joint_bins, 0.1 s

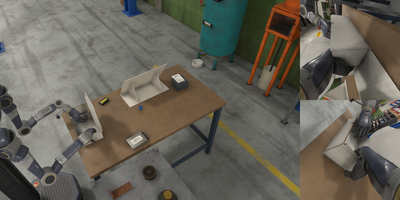R joints 35 26 -51 84 55 -71 -81, 509 -77 832, 34 6 -94, 3 100 7, 34, tips 15 21 124, 21 70 125, 4 69 125, -12 67 122, -28 67 109. L joints 20 6 -10 89 54 -67 -124, 518 147 824, 71 -5 -70, 0 100 -7, 0, tips 16 -41 123, 21 -55 125, 4 -54 124, -13 -52 121, -27 -53 109. Torso joints 605. Base. Camera 419 -1184 2186, 34 64 -69, 86 -50 -4

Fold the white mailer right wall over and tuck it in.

128 128 128 128 128 128 128 41 128 129 128 128 127 128 128 127 128 128 128 128 128 128 128 128 128 128 128 128 128 128 0 128 128 128 128 128 128 128 128 128 128 128 128 128 128 128 128 128 128 128
